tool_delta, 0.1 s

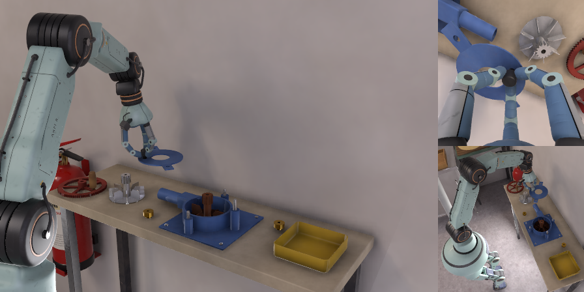R -215 469 1318, 15 99 5, -77 9 63, 15, tips 0 -16 146, 12 8 144, -13 7 146. Base. Camera 606, 0 32 95, 100 0 0

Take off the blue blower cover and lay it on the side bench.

R496555498495497469507t500529481i470481476m532482473 B500500500
